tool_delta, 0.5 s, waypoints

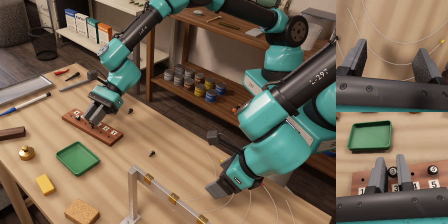R -204 543 659, -49 46 -74, -84 -1 55, 18. L 165 522 425, -43 86 27, 55 1 84, 77. Camera 599, 4 61 79, 100 -6 0

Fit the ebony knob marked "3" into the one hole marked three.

R496500501500500500482 L500500500500500500500
